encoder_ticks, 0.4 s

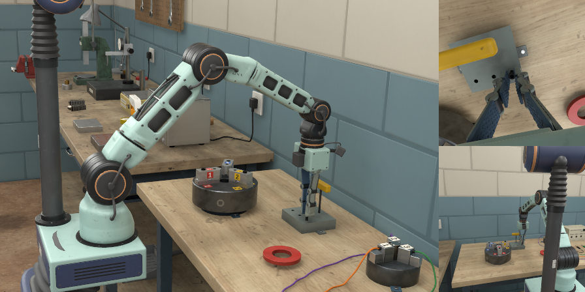R joints 1 37 4 81 -2 61 3, 599 15 67, 0 0 -100, 0 -100 0, 12. Torso joints 293. Base. Camera -259 -1382 690, 37 89 -27, 93 -38 3
2058,2471,2089,2973,2020,2748,2087,12,293,0,0,2048

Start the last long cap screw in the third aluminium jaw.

2058,2454,2090,2953,2022,2784,2086,0,293,0,0,2048
